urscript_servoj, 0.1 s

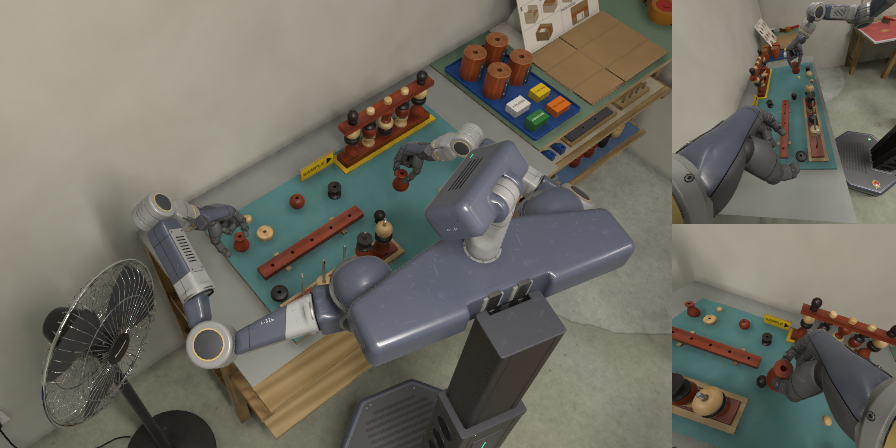R joints 54 55 -77 97 60 -62 29, 525 -121 234, -9 39 -92, 98 22 0, 9, tips 15 30 124, 16 64 125, 7 45 62, -10 43 56, -22 42 51. L joints 76 81 -67 71 119 -105 -43, 402 380 371, -33 -24 -91, -57 82 -1, 32, tips 15 -14 125, 15 -79 126, 6 -44 74, -10 -40 66, -22 -39 60. Torso joints 688. Base. Camera -459 505 1650, 52 -23 -82, -39 -92 1
servoj([0.9452, 0.9574, -1.3480, 1.7000, 1.0527, -1.0805, 0.5093]) # right
rq_move(231) # right
set_thumb([0.015, 0.030, 0.124]) # right
set_index([0.016, 0.064, 0.125]) # right
set_middle([0.007, 0.045, 0.062]) # right
set_ring([-0.010, 0.043, 0.056]) # right
set_little([-0.022, 0.042, 0.051]) # right
servoj([1.3341, 1.4157, -1.1702, 1.2473, 2.0759, -1.8341, -0.7461]) # left
rq_move(170) # left
set_thumb([0.015, -0.014, 0.125]) # left
set_index([0.015, -0.079, 0.126]) # left
set_middle([0.006, -0.044, 0.074]) # left
set_ring([-0.010, -0.040, 0.066]) # left
set_little([-0.022, -0.039, 0.060]) # left
set_torso([0.688])
set_base([0.000, 0.000, 0.0000])

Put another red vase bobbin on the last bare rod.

servoj([0.8444, 1.0029, -1.3276, 1.7245, 1.1325, -1.1134, 0.4785]) # right
rq_move(255) # right
set_thumb([0.018, 0.047, 0.119]) # right
set_index([0.018, 0.047, 0.119]) # right
set_little([-0.021, 0.041, 0.051]) # right
servoj([1.3340, 1.4170, -1.1694, 1.2468, 2.0770, -1.8348, -0.7454]) # left
rq_move(171) # left
set_ring([-0.010, -0.040, 0.065]) # left
set_little([-0.021, -0.039, 0.060]) # left
set_torso([0.687])
set_base([0.000, 0.000, 0.0003])
